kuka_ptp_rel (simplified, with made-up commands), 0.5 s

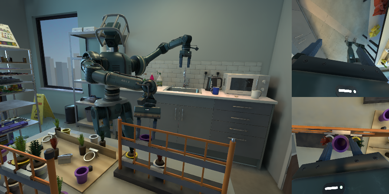R joints 81 23 -91 52 63 -79 85, 657 -275 195, 23 -31 -92, -80 -60 0, 53. L joints -21 125 33 89 122 -97 18, 419 405 485, 0 0 -100, 0 -100 0, 110. Torso joints 482. Base. Camera 1038 -670 482, -68 70 -22, 71 70 3

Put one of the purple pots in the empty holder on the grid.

R: PTP_REL {A1 -0.07, A2 -0.02, A3 -0.07, A4 0.05, A5 -0.13, A6 0.06, A7 0.12}
R: GRIP(64.8)
L: PTP_REL {A1 0.07, A2 -0.06, A3 -0.01, A4 0.04, A5 -0.02, A6 -0.03, A7 0.00}
